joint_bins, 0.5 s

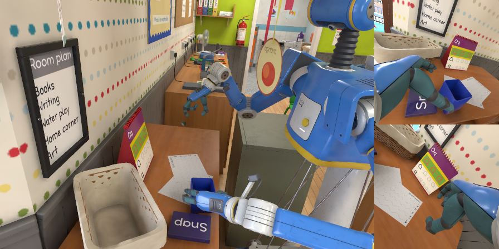R joints 21 38 -3 129 42 -101 21, 502 -223 215, 0 0 -100, 97 25 0, 39, tips 15 10 116, 15 84 117, 6 43 74. L joints -8 58 -9 115 99 -33 21, 476 217 133, 2 -87 -50, -100 -2 0, 96, tips 15 12 123, 21 -106 124, 4 -107 125. Torso joints 647. Base. Camera 564 832 642, -2 -91 -41, -100 0 6

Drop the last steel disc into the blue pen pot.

128 128 128 128 128 128 128 103 128 128 128 128 128 128 128 128 128 127 136 133 131 135 128 129 255 128 128 128 128 128 128 128 128 128 128 128 128 128
